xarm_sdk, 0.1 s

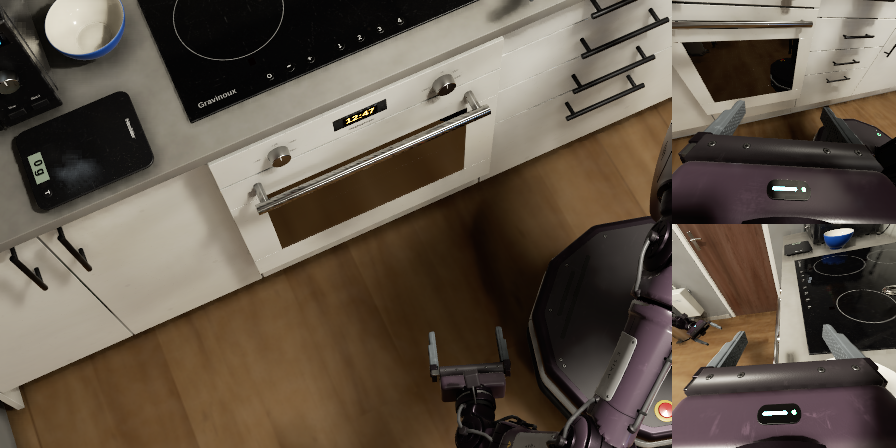R 457 -263 1023, 61 70 -37, 73 -68 -8, 110. L 350 300 703, 40 -85 -33, -91 -42 -2, 110. Camera 230 803 2500, 22 -32 -92, -93 -36 -9
right.set_servo_cartesian([456.8, -262.8, 1022.8, -168.3, -67.9, 36.2])
right.set_gripper_position(850)
left.set_servo_cartesian([349.8, 300.2, 702.9, -176.2, -70.8, -68.8])
left.set_gripper_position(850)

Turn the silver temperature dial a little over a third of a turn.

right.set_servo_cartesian([456.7, -262.9, 1022.1, -168.4, -68.0, 36.2])
left.set_servo_cartesian([350.5, 296.2, 703.9, -178.9, -71.0, -65.7])
